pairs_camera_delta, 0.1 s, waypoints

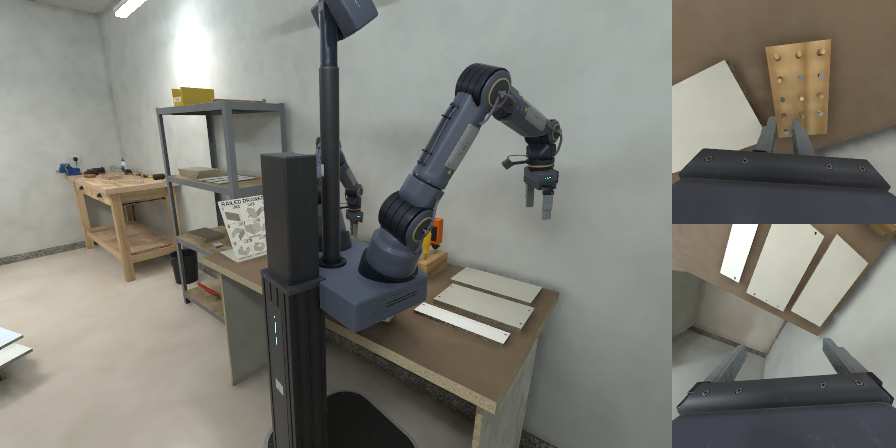R 602 -45 1015, 14 94 32, 14 -34 93, 110. L 90 52 1719, 1 96 27, -35 -25 90, 22. Base. Camera 597, -1 -96 -27

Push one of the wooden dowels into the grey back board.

R: position x=+0 y=+1 z=+1 | L: position x=+1 y=+11 z=+4 | base forward=+0 left=+0 turn_left=+0.0
